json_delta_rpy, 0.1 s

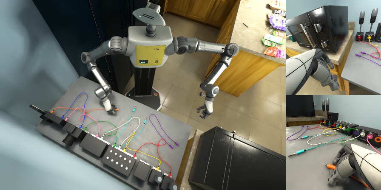R 373 -303 7, -4 50 -86, 100 7 0, 10, tips 17 32 122, 18 69 124, 7 47 80, -11 44 71. L 513 402 162, 10 -36 -93, -97 -26 0, 10, tips 17 -32 123, 18 -70 124, 7 -47 81, -11 -43 71. Base. Camera 880 -134 1229, -47 7 -88, 7 100 4

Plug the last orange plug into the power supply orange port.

{"right": {"position": {"x": 0.1, "y": 0.3, "z": -0.4}}}
